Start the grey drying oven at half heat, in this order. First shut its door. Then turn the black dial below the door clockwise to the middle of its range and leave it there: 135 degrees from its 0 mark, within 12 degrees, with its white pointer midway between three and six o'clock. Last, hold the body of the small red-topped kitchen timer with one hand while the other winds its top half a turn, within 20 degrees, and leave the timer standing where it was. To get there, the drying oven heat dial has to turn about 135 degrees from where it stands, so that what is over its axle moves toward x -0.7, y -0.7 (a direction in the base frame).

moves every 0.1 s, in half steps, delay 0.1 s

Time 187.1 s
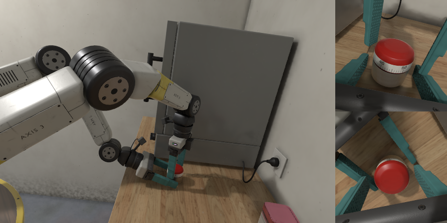C520 R527615418500600500543500590084e472519354 L529622418594533500500500400084e412529425

R499498499500500500460 L499498499500500500460
R499498499500500500460
R497498500500500500460 L499498499501500499460
R497498497500500500490 L499498499501500499490
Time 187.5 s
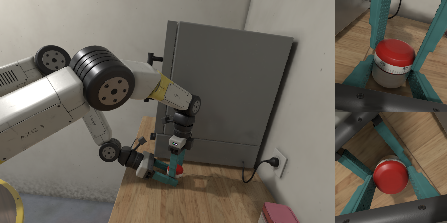C520 R527615418500600500543500590060e472519354 L529622418594533500500500400061e412529425

R497498497500500500490 L499498499500500500490
R497498497500500500490 L499498499500500500490
hold
hold
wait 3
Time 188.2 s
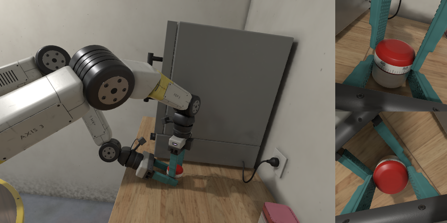C520 R527615418500600500543500590060e472519354 L529622418594533500499500400061e412529425

R497498500500520500500
R497498500500542500500
R497498500500566500500
R499498499500584500500
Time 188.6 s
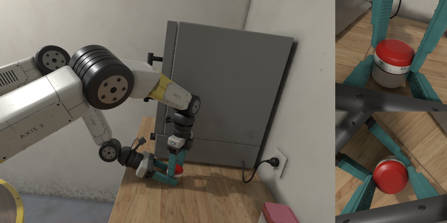C520 R527615418500600500556500583060e471519355 L529622418594533499499500400061e412529425

R499498499500592500500
R499498499500594500500
R499498499500594500500
R499498499500594500500
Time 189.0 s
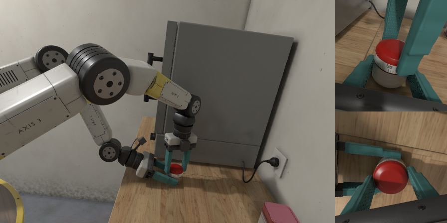C520 R527615418499600500595500531060e469518357 L529622418594533499499500400061e412529425

R499498499499594499500
R499498499499594499500
R499498499500594500500
R499500499500594500500
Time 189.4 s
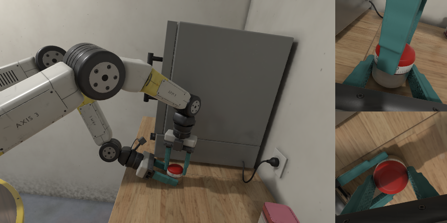C520 R527615418500600500592500462060e466517361 L529622418594533499499500400061e412529425

R499500499499594499500
R499500499499594499500
R499500499499594499500
R499500499500594500500
